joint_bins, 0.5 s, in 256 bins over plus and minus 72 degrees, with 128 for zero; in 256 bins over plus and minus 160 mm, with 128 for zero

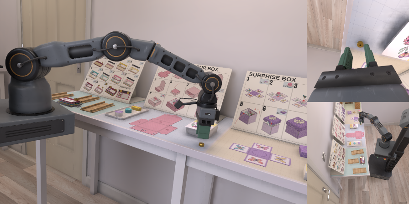R joints 43 68 45 0 68 3, 520 -428 53, 0 0 -100, 71 70 0, 34. Torso joints 534. Camera -195 -920 356, 66 71 -23, 74 -66 9

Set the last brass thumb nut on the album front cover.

127 133 124 128 127 129 92 128
